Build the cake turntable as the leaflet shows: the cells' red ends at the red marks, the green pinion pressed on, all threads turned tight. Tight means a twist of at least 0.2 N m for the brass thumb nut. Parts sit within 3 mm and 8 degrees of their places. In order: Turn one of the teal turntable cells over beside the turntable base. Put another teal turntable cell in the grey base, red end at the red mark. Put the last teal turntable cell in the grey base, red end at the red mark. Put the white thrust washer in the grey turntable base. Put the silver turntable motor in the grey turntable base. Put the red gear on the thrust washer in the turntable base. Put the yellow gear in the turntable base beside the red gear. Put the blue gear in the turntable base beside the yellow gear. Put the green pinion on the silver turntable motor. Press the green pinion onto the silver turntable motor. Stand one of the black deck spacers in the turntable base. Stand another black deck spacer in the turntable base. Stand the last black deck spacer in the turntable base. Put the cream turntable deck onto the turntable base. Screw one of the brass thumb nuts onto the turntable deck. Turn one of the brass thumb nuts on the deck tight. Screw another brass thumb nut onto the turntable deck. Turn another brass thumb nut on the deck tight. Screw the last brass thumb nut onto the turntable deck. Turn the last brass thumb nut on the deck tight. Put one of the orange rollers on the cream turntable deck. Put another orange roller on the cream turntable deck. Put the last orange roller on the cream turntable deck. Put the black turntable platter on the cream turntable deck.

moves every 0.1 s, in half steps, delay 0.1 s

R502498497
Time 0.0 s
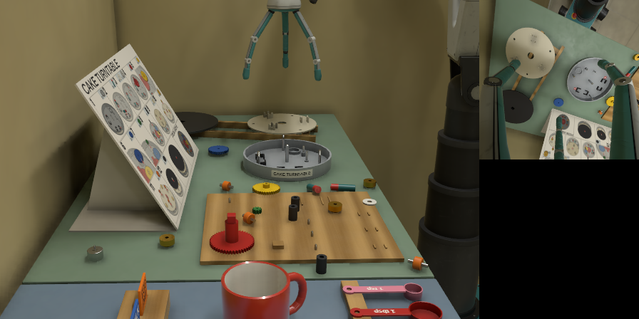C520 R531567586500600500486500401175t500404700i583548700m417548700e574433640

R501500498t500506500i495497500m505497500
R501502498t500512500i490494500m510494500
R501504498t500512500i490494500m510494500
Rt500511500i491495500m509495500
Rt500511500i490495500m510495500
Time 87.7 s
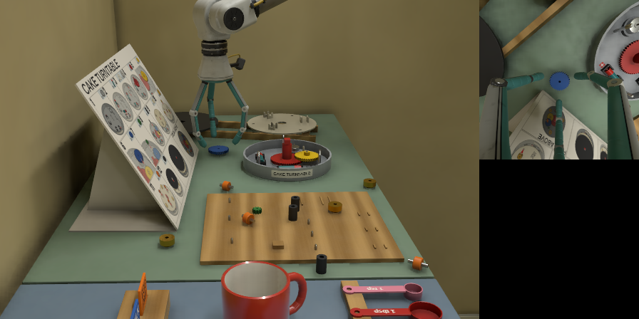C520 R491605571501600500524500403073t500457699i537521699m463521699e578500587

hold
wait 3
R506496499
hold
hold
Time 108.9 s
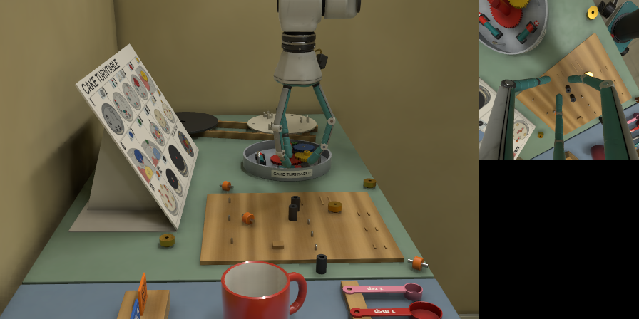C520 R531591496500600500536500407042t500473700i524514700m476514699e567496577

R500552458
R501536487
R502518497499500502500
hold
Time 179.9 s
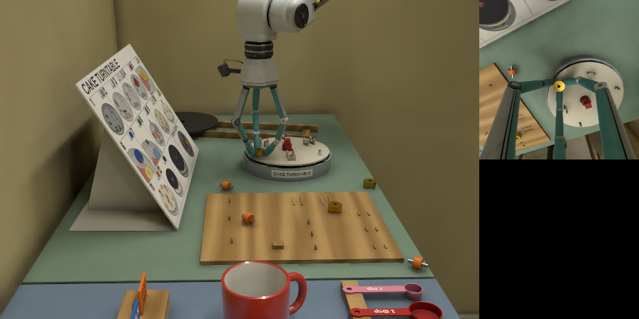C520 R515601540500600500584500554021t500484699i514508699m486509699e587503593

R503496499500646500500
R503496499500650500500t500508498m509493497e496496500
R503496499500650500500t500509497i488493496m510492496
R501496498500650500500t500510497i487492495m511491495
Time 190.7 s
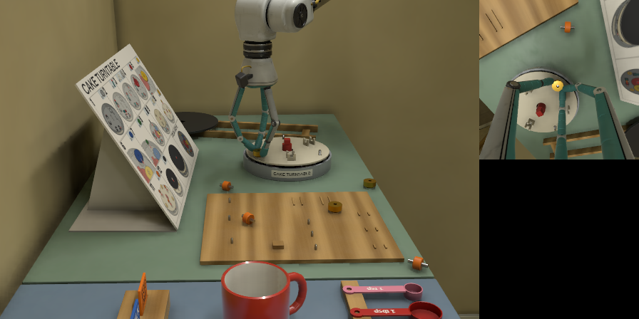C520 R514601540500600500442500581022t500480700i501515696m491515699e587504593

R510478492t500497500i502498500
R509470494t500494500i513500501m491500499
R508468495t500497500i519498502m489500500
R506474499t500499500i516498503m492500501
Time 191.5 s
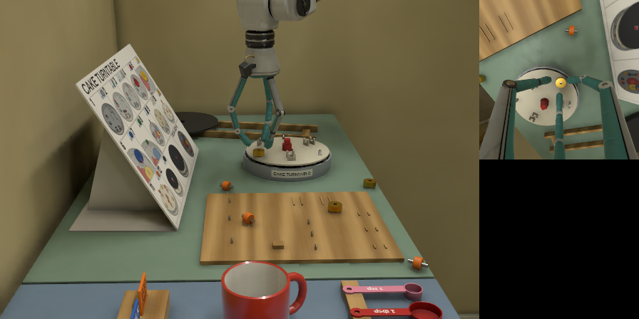C520 R516595539500600500440500580037t500475700i521513699m479513700e587503594

R511490486500498500500t500498500i502501500m497501500
R523484467500490500500t500493500i506504500m493503500
R541482438500458500500m494503500
R552488415500422500500i504502500e487500494
R560494403500390500500
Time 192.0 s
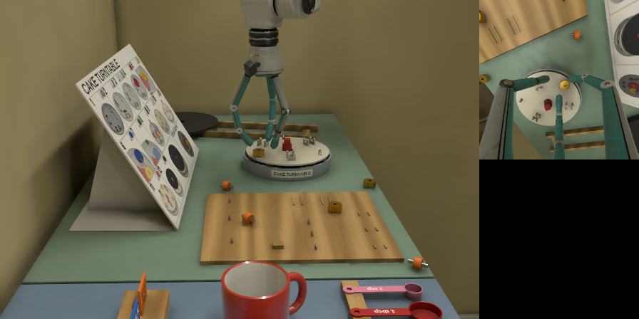C520 R519594535500600500434500576049t500469700i526516700m473516700e587503594

R561498401500372500500
R562498404500362500500
R562498404498360499500
R562496404498360499500
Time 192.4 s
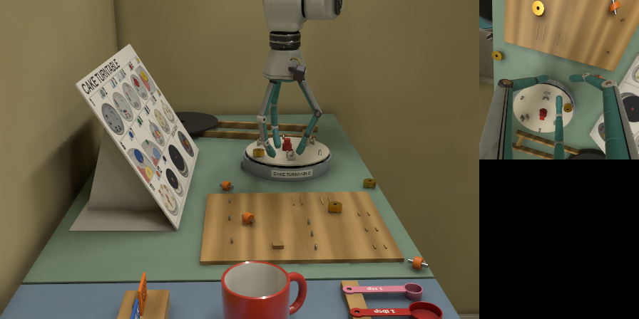C520 R528593519500600501401500516051t500468700i528516700m472516700e583505591

R562498404498360499500e460514466
R563498402500360500500
R564500401499366502500
R564514401500396500500
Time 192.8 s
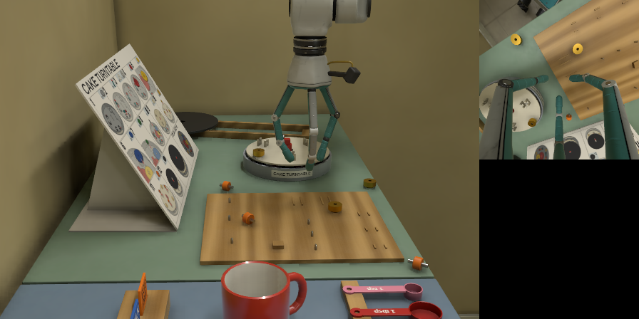C520 R538593503500600500421500438051t500468700i528516700m472516700e575508585

R560534406498432499500
R545550431498468499500
R527554460
R511538486500498500500
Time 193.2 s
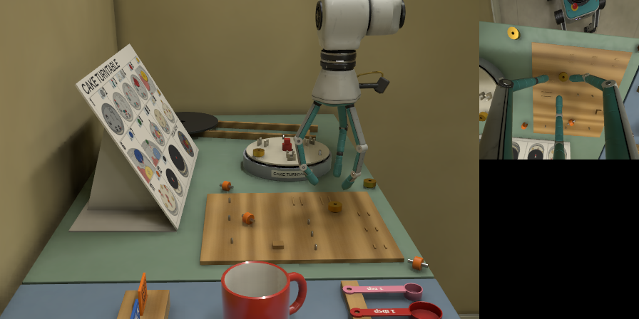C520 R548598487500600500460500408051t500468700i528516700m472516700e567514575

R505518496
hold
hold
hold
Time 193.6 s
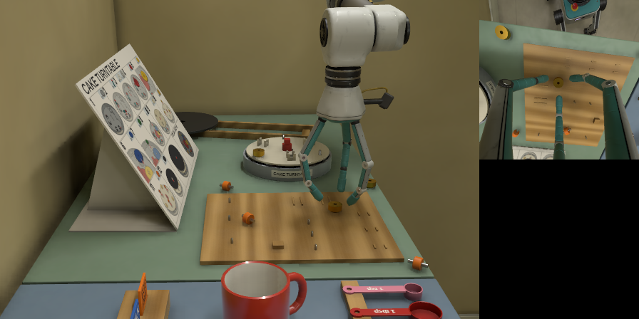C520 R549603485500600500461500408051t500468700i528516700m472516700e566517573

R502508501t500504500i497499500m503498500e505512508
R500520500499500502500t500509500i493496500m507496500
R500528500t500513500i490494500m511494500
R500526500t500513500i490494500m511494500
R503518499t500502499i498499499m502499499
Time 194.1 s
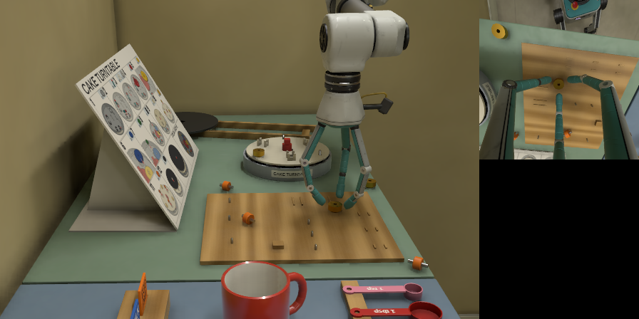C520 R548606485500600500461500408035t500477700i521512700m479512700e566519574

Rt500506498i493496498m507496498
Rt500509497i489494496m511494496
Rt500511498i488493497m512493497
Rt500507498i490494497m509495497
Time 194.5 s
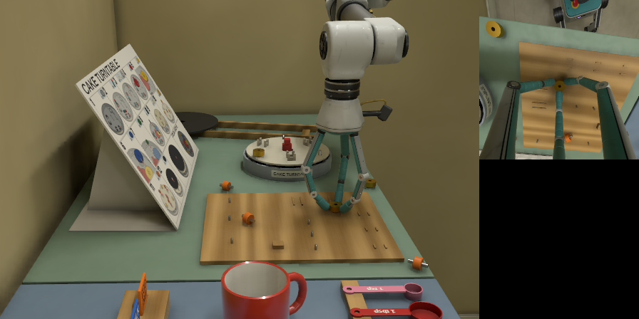C520 R549609485500600500461499408021t500484699i515509698m485509699e567520574

hold
Rt500507498m510494497
hold
Ri489494497
Rt500508498
R503488499i488493496m511494496
R501472498
R500444507m512494496
R498416522t500509497
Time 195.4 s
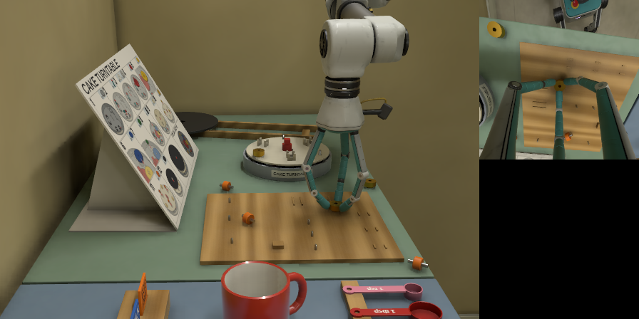C520 R548607485500600499461499408020t500485699i515509699m486508699e567520574

R492410551500492500500i487493495
R484424587500478500500
R477452613500450500500i486492495m513493495
R476476626501416498500t500509497
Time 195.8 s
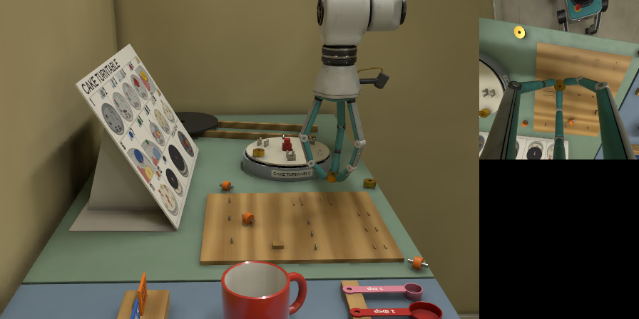C520 R547594493499600499465499406020t500485699i515509699m486509699e572512581

R476490626502388501500
R476496626502372501500
R476496624502366501500
R476496624502364501500
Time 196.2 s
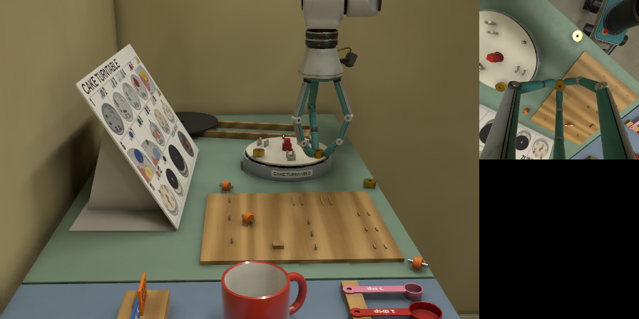C520 R542591514500600499521499402020t500485699i515509699m486509699e587505594

R476498624502364501500
R477498625502364501500
R477496625502364501500e567476529
R477496625500364500500e562484524
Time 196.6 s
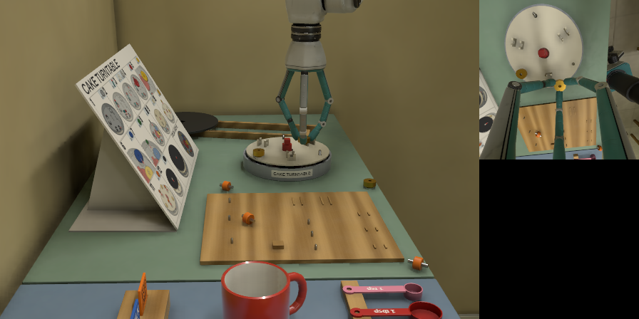C520 R538591536500600500584500446020t500485699i515509699m486509699e600499601

R476498624500368500500e552488518
R476500626500392500500e545484514
R477504622502420501500
R483520593502454501500
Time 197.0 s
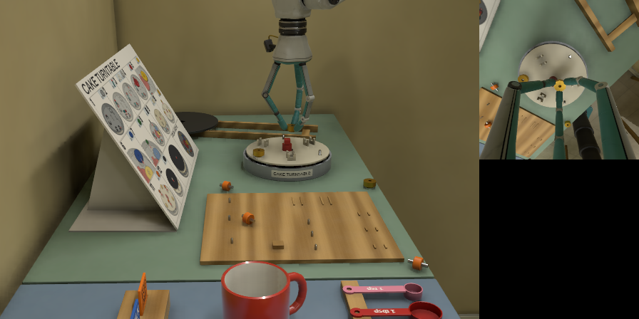C520 R534591557501600500598499518020t500485699i515509699m486509699e609496604

R489532556
R497530524
hold
hold
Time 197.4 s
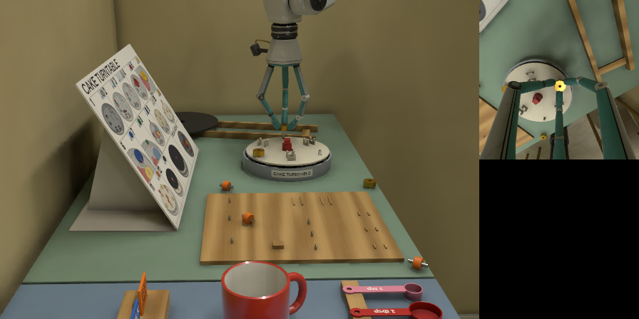C520 R531596570501600500593499537020t500485699i515509699m486509699e611495604

Ri485492494m514494495
R504498498
hold
hold
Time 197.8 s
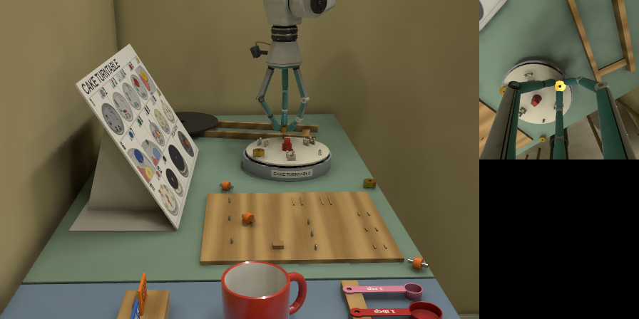C520 R531597570501600500593499537019t500485699i515509699m486509699e611495604

hold
R502496497
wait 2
R502502497
R500508496
R500512496
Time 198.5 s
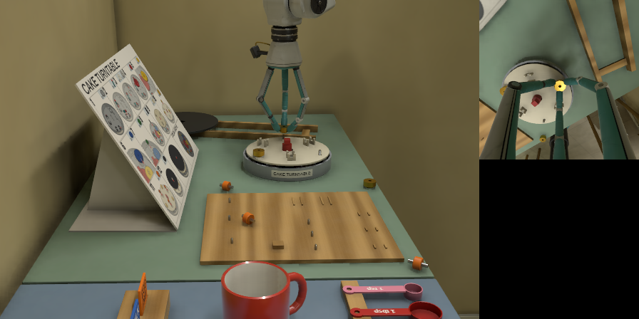C520 R531597570501600500593499537019t500485699i515509699m486509699e611495604

R500512496
hold
hold
hold
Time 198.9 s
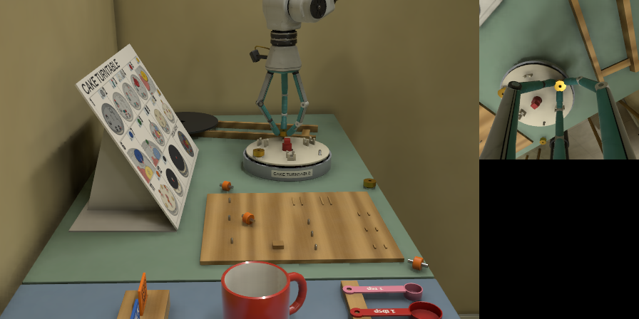C520 R531599570501600501593499537020t500486698i515509699m486509699e610495604

hold
R504502498
R504506498
hold
R502502497
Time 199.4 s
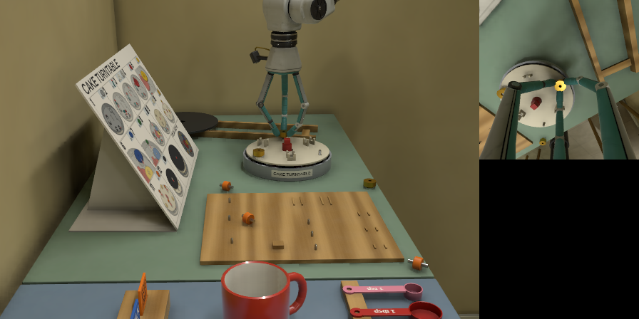C520 R531600570501600501593499537020t500486698i516509699m487509699e610495604

hold
hold
R502500497497548501500
R502500497499596502500
R504500498500636500500t500508498i483493495m511492496
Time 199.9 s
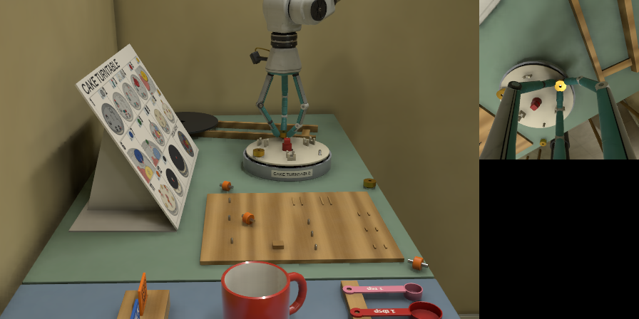C520 R531600570500600500594499533019t500486698i516509699m487510698e610495604

R504500498500646500500e502504501
R504500498498650499500i482495495
R504500498498650499500
R503500495498652499500
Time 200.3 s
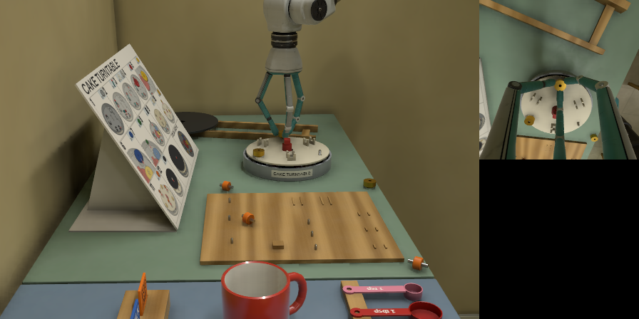C520 R530600570500600500589500455019t500485699i516508699m488509698e610495604

R503500495500650500500
R503500495500650500500e496506500
R503500495500650500500t501510497i482496495m510494497
R501500494498652499500
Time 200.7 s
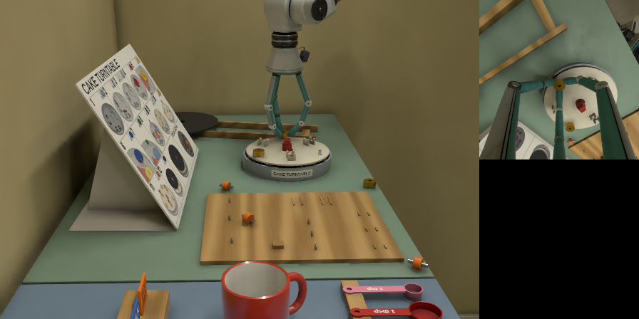C520 R531600570500600500522500403019t500484699i516508699m487508698e610495604

R501502494498652499500
R501502494498650499500e500504500
R501502494500650500500
R501500494500650500500
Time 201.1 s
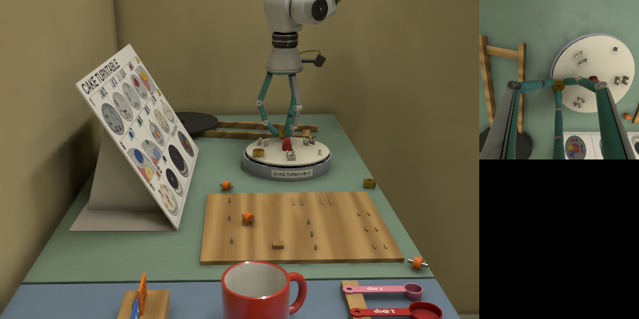C520 R531600570500600500439500421019t500483699i514508699m486507699e611495604

R500500493500650500500t501511497i485495495
R499502494500650500500
R499502494500650500500t501511497i486493495m514496496e497506501
R500502496500652500500
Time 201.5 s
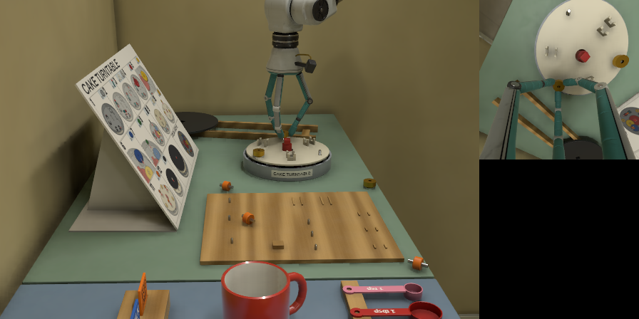C520 R531600570500600501400500495020t500484699i512509698m484506699e610495604

R500502496499652502500
R500502496499650502500i487492495m515496495
R500502496499650502500
R499502497500650500500e497506501
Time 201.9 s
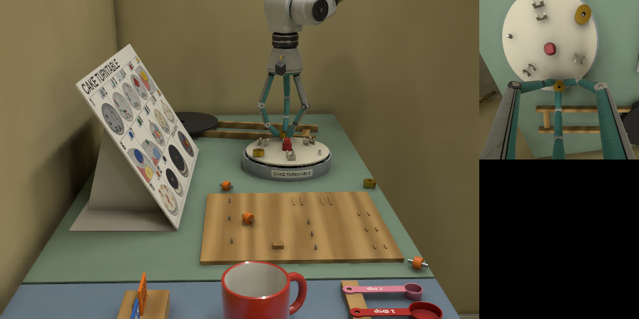C520 R531600570500600501432499574020t500485699i512509698m484507699e610496604

R499502497500652500500
R499500497500650500500t500509497i488491495m516495495
R499502497500642500500
R499502497500602500500
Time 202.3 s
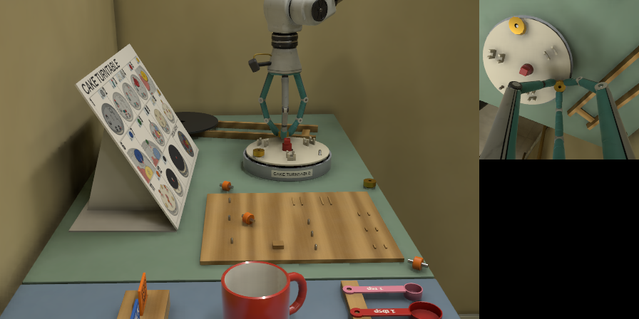C520 R531600570500600501513499599020t500486699i514509699m485509699e610496604

R501502498500556500500
R501500498
hold
Rt500507498i485492495m513491495
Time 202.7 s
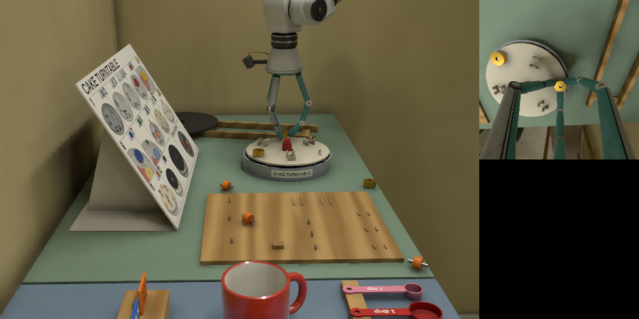C520 R531600569501600501555499584020t500486698i515509699m487511699e610496604

hold
R501502498500502500500t500504499i492496498m507496498
R501502498500506500500t500501500i500499500m500501500
R501500498500480500500t500499500i501500500
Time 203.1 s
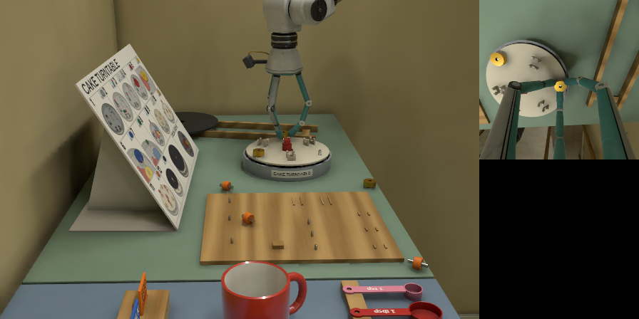C520 R531600569501600501555499584020t500486699i515509699m486510699e610496604

R501500498500430500500t500498500i501500500m499501500e503504502
R503498499500384500500t500497500i502501500m499501500
R503498499499358502500t500497500i502501500m499502500
R503496499500350500500t500494500i504502500m496502500
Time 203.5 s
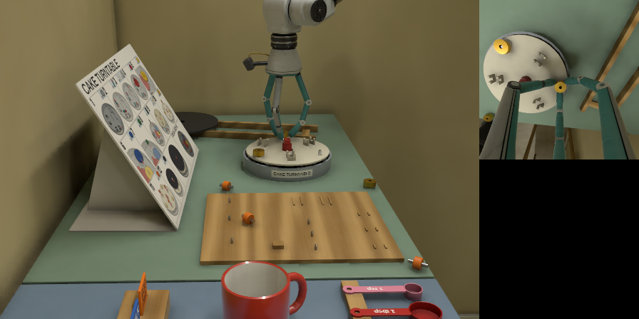C520 R531601569500600501527499596025t500484699i517510699m483512699e610496604

R503496499500348500500t500494501i503501500m496501500
R504496498500346500500t500495501m497500500e502500501
R504496498500346500500m499499500
R504496498500346500500
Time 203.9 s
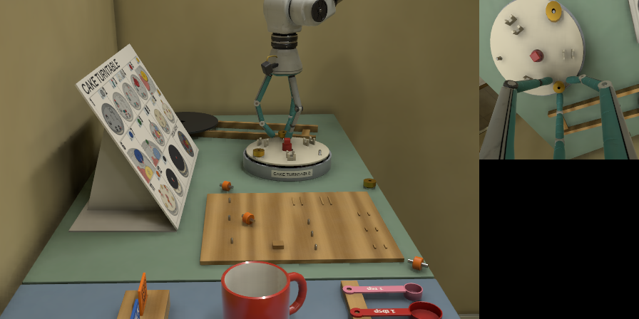C520 R530601569500600501443499582035t500477699i521512699m480513699e610496604

R503496499500348500500
R503496499500348500500e502500501
R503498499500348500500
R503496499500346500500
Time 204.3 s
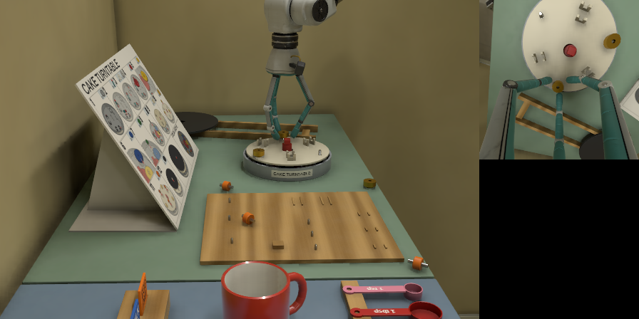C520 R531601569500600500400500507035t500476700i521512699m479513699e610495604

R503496499500346500500
R503496499500346500500e496504500
R501496498500348500500
R501496498500348500500
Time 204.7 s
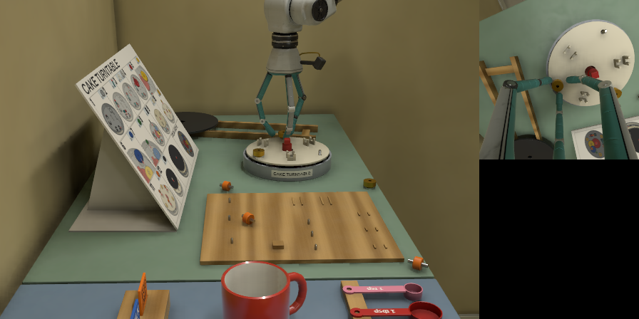C520 R531600569500600500433500426035t500476700i521512699m479513699e610495604

R504498498500348500500
R504496498500346500500
R503496499499346502500e500504500
R503496499499346502500
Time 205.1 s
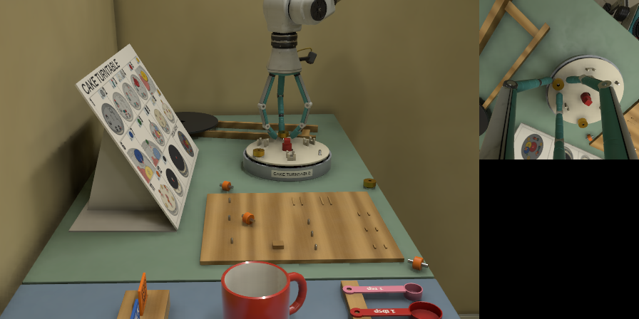C520 R531600569500600500515499401035t500476700i521512699m479513699e610495604

R503496499499348502500
R501496498502348501500
R501496498502348501500
R502496497500346500500
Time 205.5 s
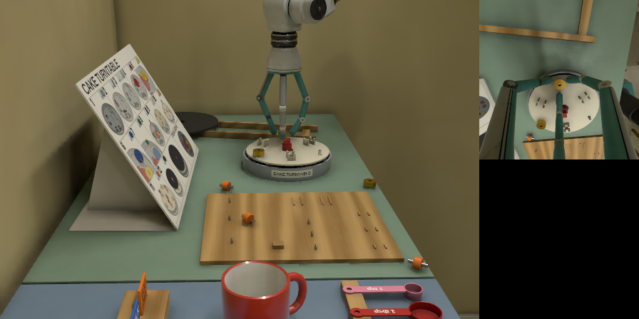C520 R531600569500600499587499450035t500476700i521512699m479513699e610495604

R503496499499346502500e502502501
R503496499500374500500
R503496499499422502500
R502496497500466500500
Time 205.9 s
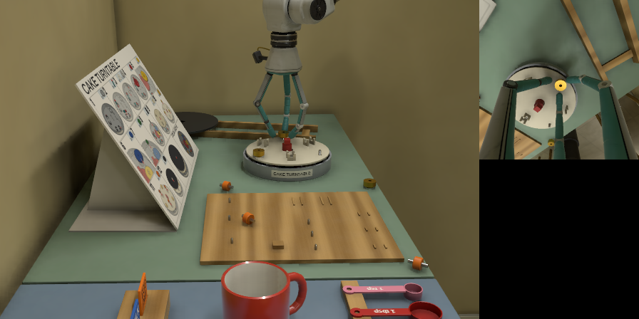C520 R531600569501600500594499534035t500476700i521512699m479513699e610495604

hold
hold
R503498499
hold
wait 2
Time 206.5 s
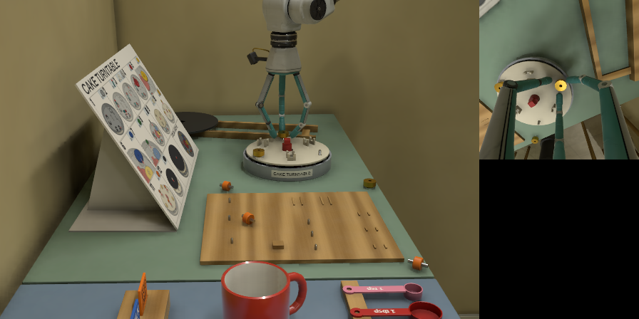C520 R531600569501600500588499548035t500476700i521512699m479513699e610495604

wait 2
R503498502500504500500t500505500i495498500m504497500
R503498502500506500500i491495500m509494500
R503496502500510500500t500505500i496498500m504497500
R504496500500510500500t500505500i501500500m504497500
R504496500500510500500t500502499i497498499m503498499
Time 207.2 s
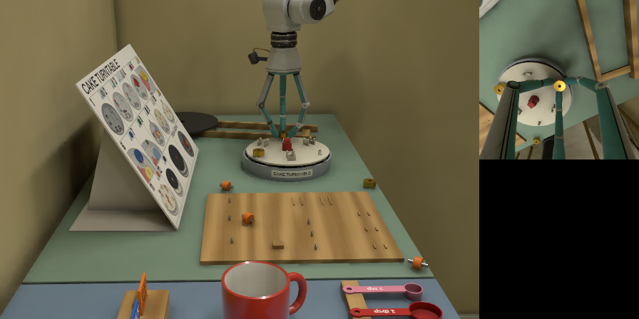C520 R531600570501600500590499545024t500482700i517509700m484509700e610495604

R504498500500518500500t500505498i491495497m509495497
R503498502502556501500t500506497i488494496m511494496
R502498501502600501500i491495497
R502496501502632501500t500506498
